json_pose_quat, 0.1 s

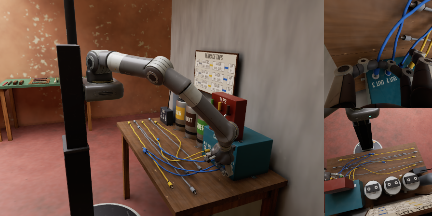R 567 -423 68, 25 33 -91, -4 94 34, 0, tips 0 -12 158, 30 94 177, 0 7 161, -30 94 176. Base. Camera -150 -1258 696, 40 87 -28, 91 -41 2
{"arm": {"position": [0.567, -0.423, 0.068], "rotation": [0.125, 0.004, 0.977, 0.171], "gripper": 0.000, "thumb": [0.000, -0.012, 0.158], "index": [0.030, 0.094, 0.177], "middle": [0.000, 0.007, 0.161], "ring": [-0.030, 0.094, 0.176]}, "base": [0.000, 0.000, 0.000]}

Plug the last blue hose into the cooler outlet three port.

{"arm": {"position": [0.577, -0.422, 0.066], "rotation": [0.129, 0.004, 0.977, 0.169], "thumb": [0.000, -0.003, 0.153], "index": [0.030, 0.094, 0.176], "middle": [0.000, -0.007, 0.152], "ring": [-0.030, 0.093, 0.177]}}
